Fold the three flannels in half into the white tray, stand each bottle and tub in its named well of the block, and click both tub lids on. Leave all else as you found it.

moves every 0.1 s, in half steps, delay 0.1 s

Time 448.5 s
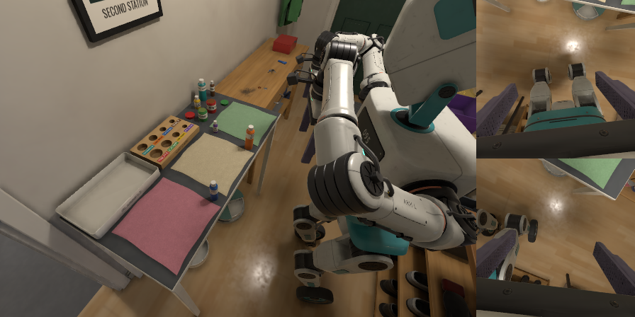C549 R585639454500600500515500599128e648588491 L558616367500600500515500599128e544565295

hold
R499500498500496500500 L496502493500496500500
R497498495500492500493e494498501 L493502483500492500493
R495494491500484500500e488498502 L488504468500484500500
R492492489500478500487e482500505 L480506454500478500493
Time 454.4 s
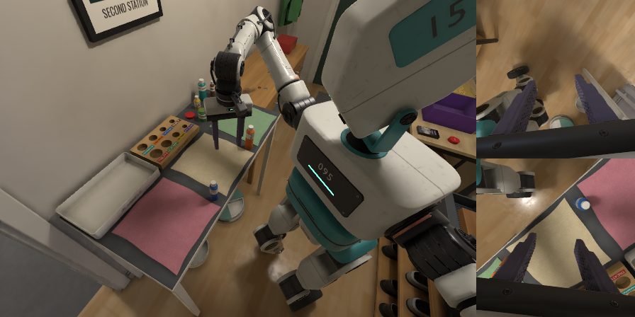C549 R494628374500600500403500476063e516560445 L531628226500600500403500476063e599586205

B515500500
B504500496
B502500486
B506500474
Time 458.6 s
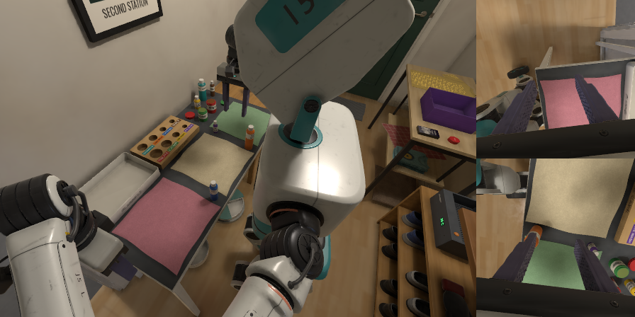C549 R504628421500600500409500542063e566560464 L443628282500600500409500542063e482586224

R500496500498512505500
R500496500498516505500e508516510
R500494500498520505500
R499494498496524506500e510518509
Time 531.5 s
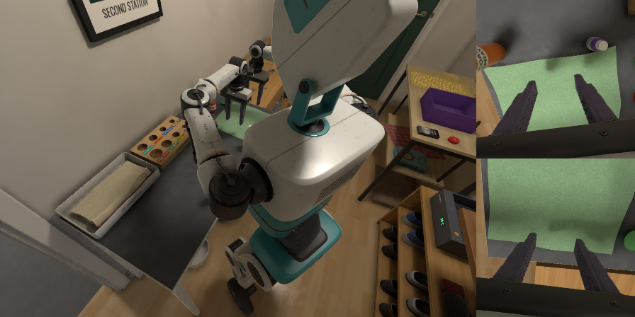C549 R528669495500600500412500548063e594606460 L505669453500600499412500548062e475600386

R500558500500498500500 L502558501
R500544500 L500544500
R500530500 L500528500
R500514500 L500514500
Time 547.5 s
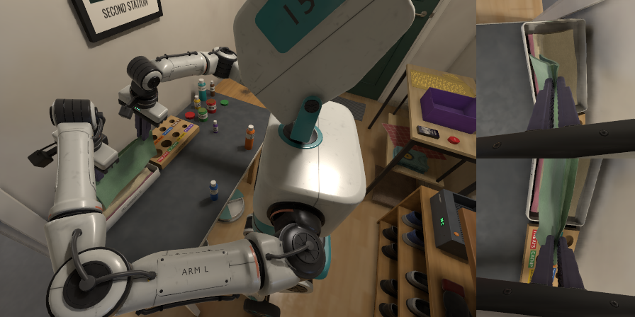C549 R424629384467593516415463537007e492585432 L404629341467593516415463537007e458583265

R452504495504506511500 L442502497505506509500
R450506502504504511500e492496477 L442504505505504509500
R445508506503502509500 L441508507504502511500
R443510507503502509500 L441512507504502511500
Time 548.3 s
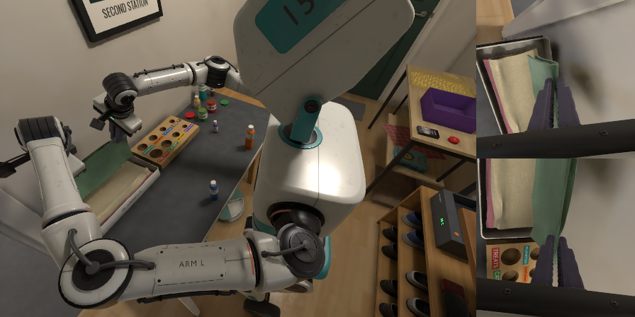C549 R399634385455586523423449539007e486588418 L377634343455586523423450539007e455590271

R468510505502500506500 L470508504503500508500
R484504503 L486504503
hold
R500498500 L500498500
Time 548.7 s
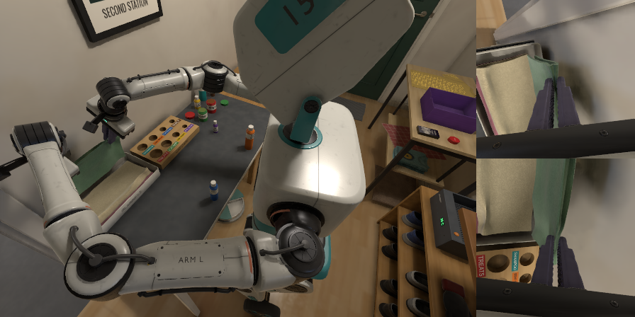C549 R395635386453585523424448538007e485589416 L373636344453585524424447538007e455591273

hold
hold
hold
L499498503
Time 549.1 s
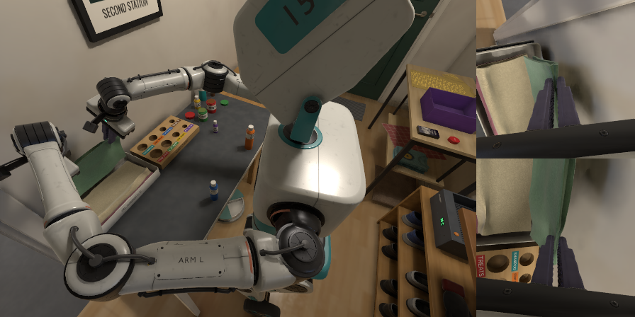C549 R395635386453585523424447538007e485589416 L373635344453585524424447538007e455591273

hold
L501498502500502500500
hold
hold
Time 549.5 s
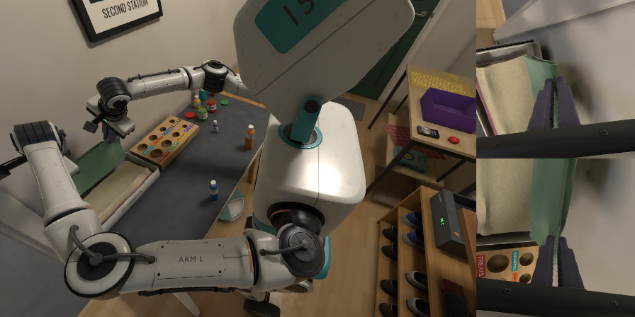C549 R395635386453585523424447538007e485589416 L373635344453585524424447539007e455591273

hold
hold
hold
R496504501 L496506501
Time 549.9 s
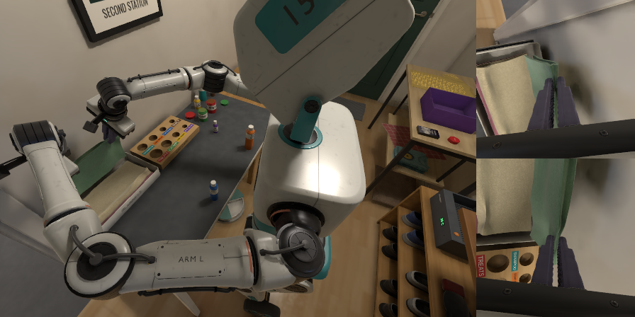C549 R395635386453585523424447538007e485589416 L373635344453585524424447539007e455591273

R493510504 L492510503
R491516505 L489516506
R489520506 L489520506
R491524503501500502500 L491524503
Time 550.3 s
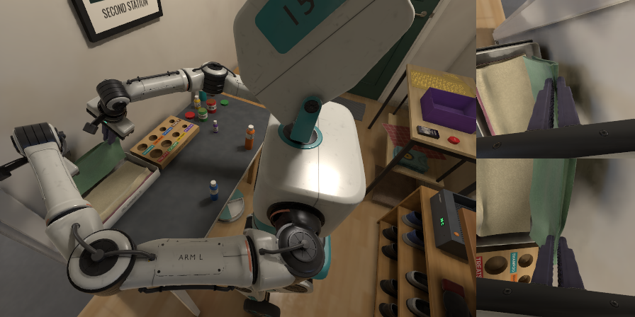C549 R393638387453585523424447539007e485590416 L372638345453585524424447539007e454592275

R494526502 L494524502
R500526500 L498526501
R502526499500500500500 L502526499
R507526496499500498500 L507526496499500498500
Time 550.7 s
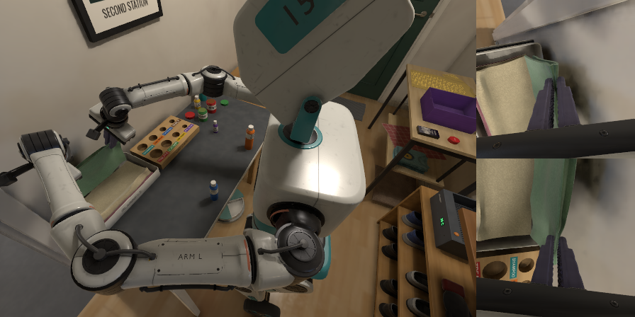C549 R392644387453585524424447538007e484594416 L371644345453585524424447539007e454595275

R513524494499500496500 L513524494
R518518492498500494500e502498506 L518516492499500496500
R522512490496500493500 L521510488496500493500
R525508487495502491500 L525508487495500491500
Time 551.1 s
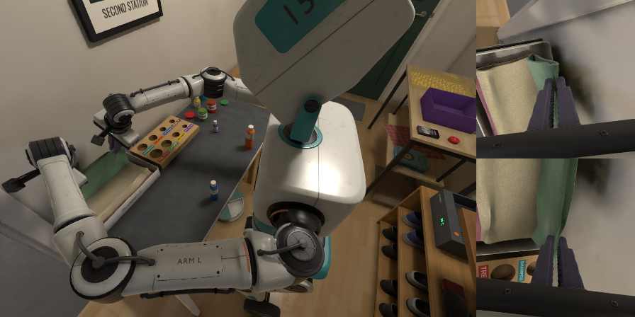C549 R395648386455587522423450539007e484595417 L374648344455587523423450539007e454596273

R527510486497502491500 L527510486495500491500
R526510485497500491500 L526510485495500491500
R525512487495500491500 L525512487495500491500
R524516490495500491500 L524516490497500491500
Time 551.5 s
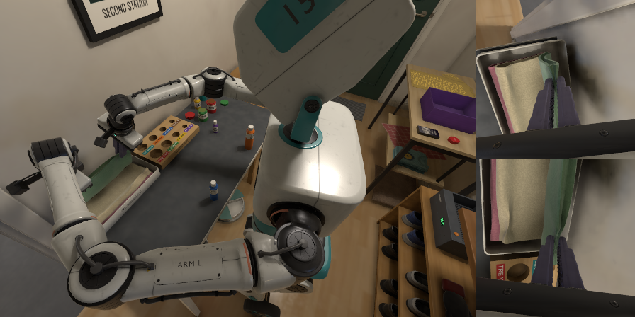C549 R401650383462590520420457541007e485595417 L379650341461590519420457541007e454596271

R524518490494500489500 L522520490496500489500
R521520488494500489500 L521520488494500489500
R520520489494500489500 L521520488494500489500
R520522491494500489500 L520522489494500489500
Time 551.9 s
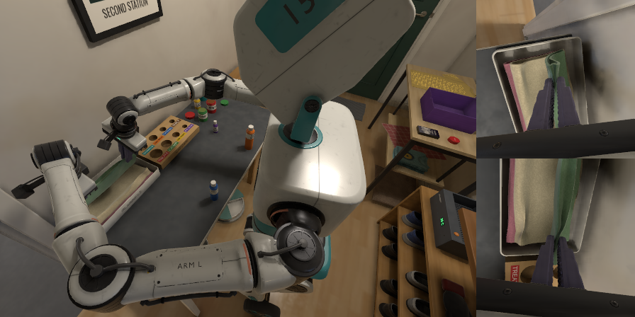C549 R406655380469594515416466543007e485598418 L385655338469594516417465543007e454597270

R520522491496500489500 L520522489494500487500
R518522492496500489500 L518524492494500487500
R518522490494500489500 L518524492494500487500
R518524492494500487500 L518524492494500489500
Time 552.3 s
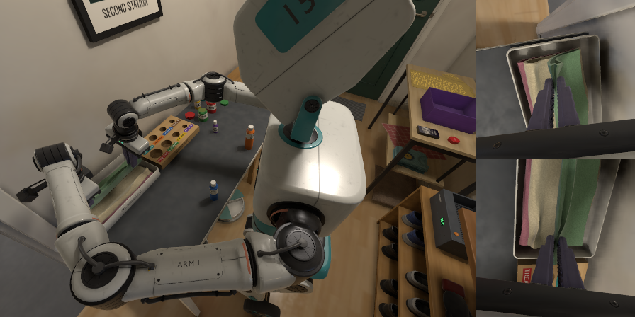C549 R410659378476596512414473544007e484599418 L388659336476596512414473544007e454598271

R516526492494500487500 L516524492494500489500
R516524490494500489500 L514524493494500487500
R514524493494500489500 L514526493494500487500
R513524495494500489500 L514524493494500489500
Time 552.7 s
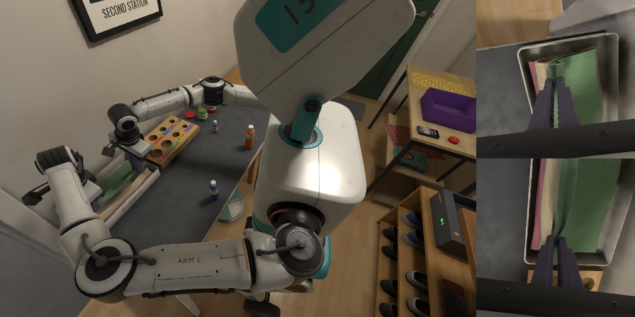C549 R414665376485599507412483545007e484603416 L392665334485599507412483545007e454600275

R511522494495500491500 L513522494495500491500
R509518495497500492500 L509516495497500492500
R506512498498500494500 L506512498498500494500
R502506499 L502506499
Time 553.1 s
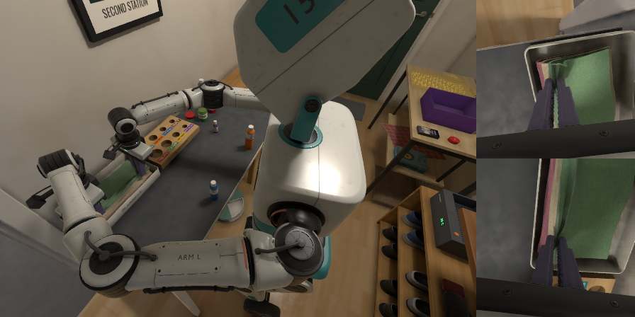C549 R416669375490599505411489545007e484606415 L394669333490599505411489545007e453602276

hold
hold
R502500499500500500524 L502500499500500500524
hold
L500500500
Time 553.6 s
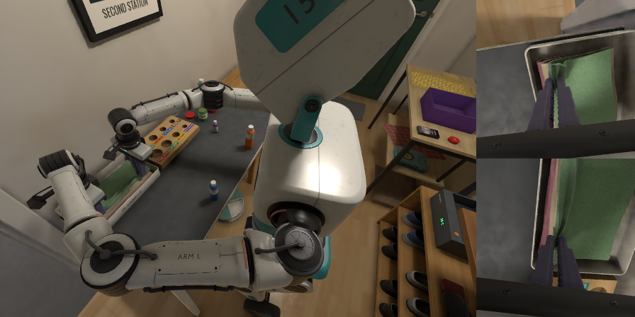C549 R416670375490599505411489545007e484606415 L394669333490599505411489545007e453602276

hold
hold
hold
hold
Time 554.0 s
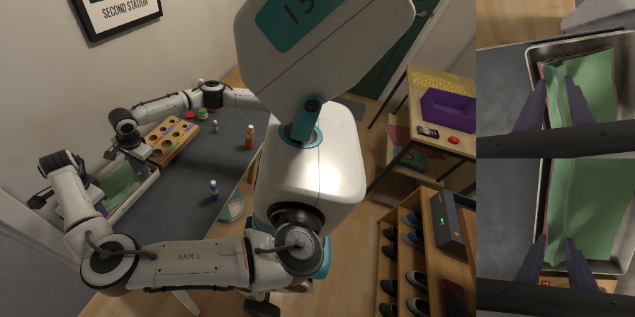C549 R416670375490599505411489545031e484606415 L394669333491599505411489545031e453602276

hold
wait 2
R500488500 L500490500
R499476498 L500478500
R501464497499500498500 L502462499499500498500
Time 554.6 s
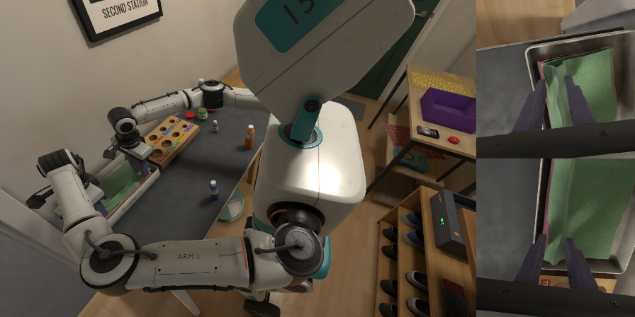C549 R416668375491599504411490545031e484605415 L394668333491599505411489545031e453602276

R502456499499500496504 L503454497499500496504
R504450501499502498500e503468501 L505450496
R510448503500504500511 L507450496499500498512
R519452506500506500500 L516450490497500497500
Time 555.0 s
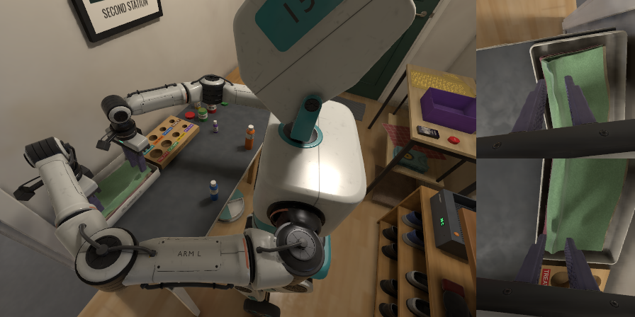C549 R417658375492600504412491546031e484600415 L395658333492600504411491545037e454597277

R529456509499508498512 L524454483497500497506
R536458513500508500500 L529458480
R539464514500506500500 L533464478499500498500
R534474512499504498500 L528474482499500496500
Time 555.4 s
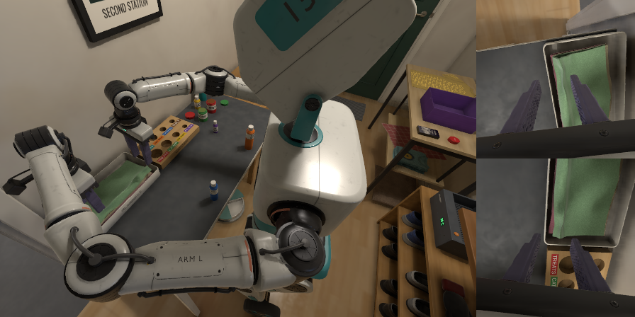C549 R424648377491600504414490551049e485596421 L401648329493600503411493545049e454592273

R524484509499504498500 L519484487
R513492506 L510494492
R504498501500500500503 L503498497499500498503
R500500500
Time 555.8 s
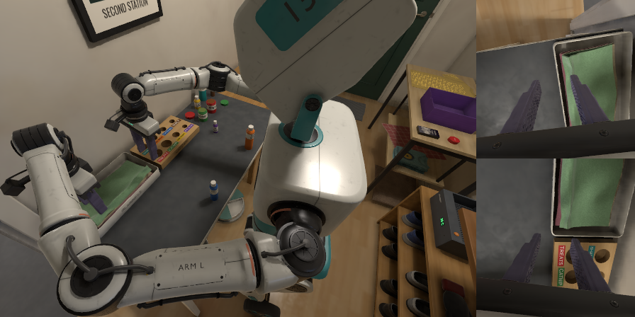C549 R428645379492600504416491553049e487595426 L404645326495600502411495545049e455590268

hold
hold
hold
hold
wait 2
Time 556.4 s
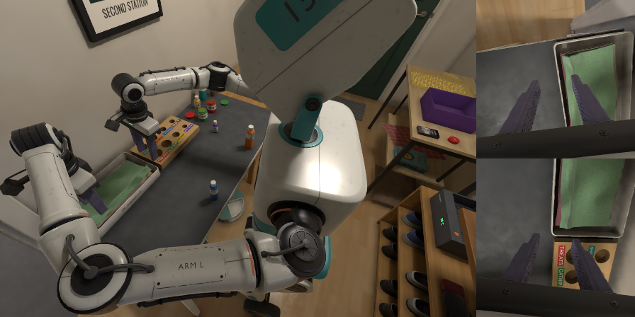C549 R428645379492600504415491553052e487595426 L404645326495600502411495545052e455590269

R514500493498502501500 L504498494
R533500486494506502500e511498526 L508496487
R553500482491510503500e516504539 L515492476e506494475
R566500477491510505500 L521490468499500498500
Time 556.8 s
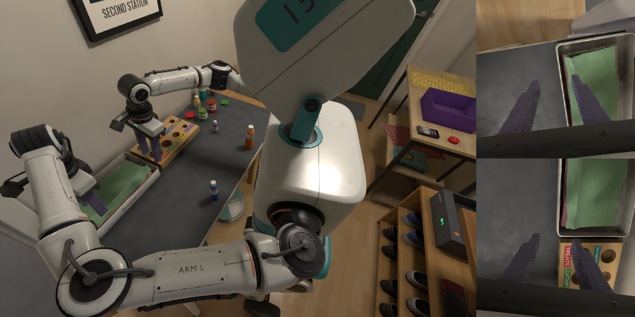C549 R434645376490600501418491556052e489595431 L406644324496600502411495545052e456590265

R575500472489512506500 L523488462
R579502471487514505500 L526492459499500496500
R577504471487514505500 L529492456
R573502473487514505497 L531492454
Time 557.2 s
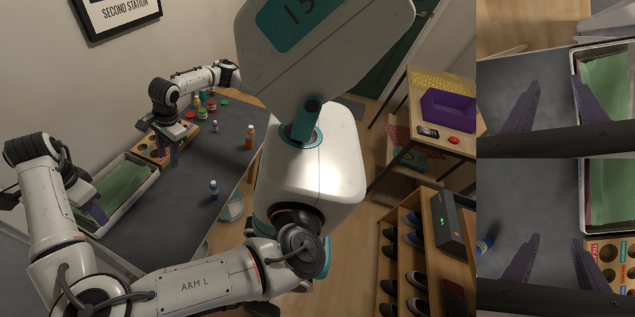C549 R451645370484599494424492565052e494598439 L412642315497600501411497545052e459589256

R571502473487514505500 L532492451499500498500
R569504474487514505500e513508521 L534492452499500496500
R566506475487512505500e513506521 L534494452
R562506477487512505500e512504515 L536496450499500496500
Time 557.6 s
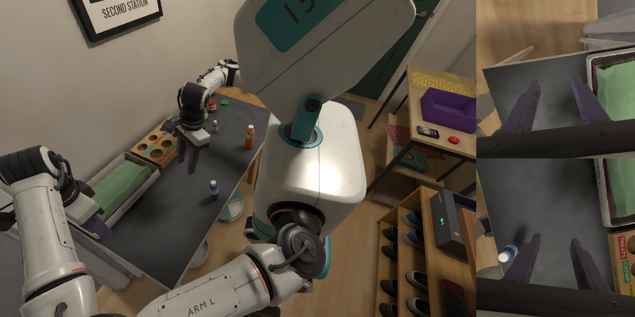C549 R466646364478596486432495573049e497600445 L419640304498600501411498545052e464589245

R559506475487514505500 L537498447e529504454
R556508479489514504500 L537498447
R557518481491512503500 L541498446499500498500
R555534481494512500500 L544500443
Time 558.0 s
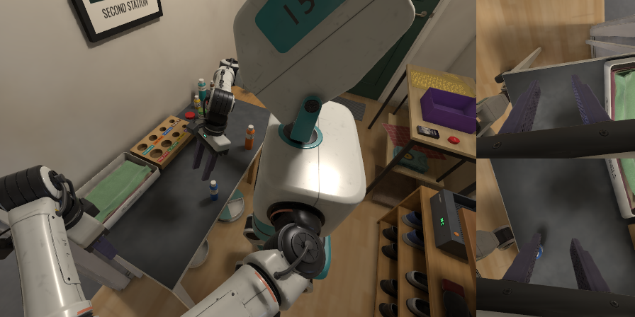C549 R477648360473594481439499579049e498600446 L426640294499600501411499545052e469590236

R544550485497512499500 L540500444
R528562490499508498500 L536500452
R514566497500504500500 L528500463
R504562501 L519500475
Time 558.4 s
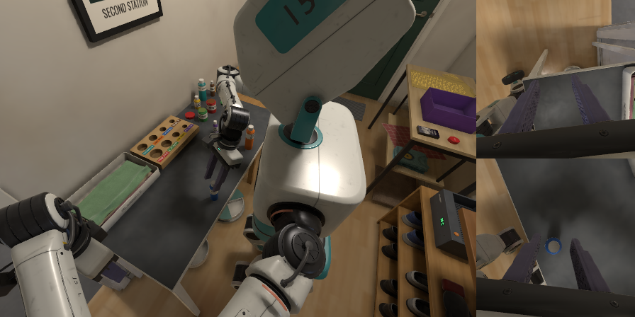C549 R485659357471594481445500584049e496606444 L434640282499600501411499545052e479593226

R500550500 L512500485
R500538500 L506500492
R500520500 L503500497
hold
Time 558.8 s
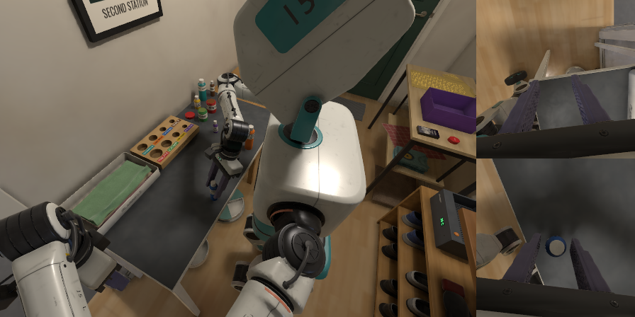C549 R486670357471594481445500584049e497613444 L437640279500600501411499545052e482594222

hold
hold
hold
R500500500500500500495
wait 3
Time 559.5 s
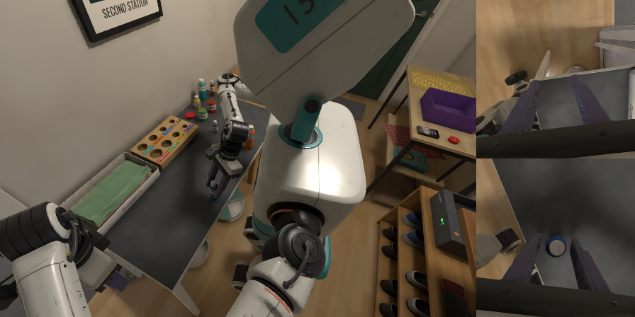C549 R486670357471594481445500584044e497614444 L437640279500600500411500545052e482594222

R500500500500500500495
hold
R500500500500500500495
hold
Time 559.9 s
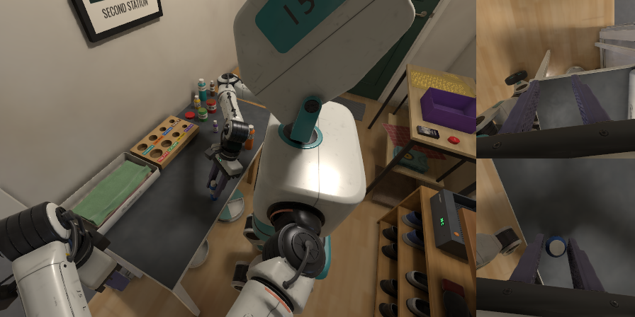C549 R486670357471594481445500584034e497614444 L437640279500600500411500545052e482594222

R500500500500500500495
hold
R500500500500500500495
hold
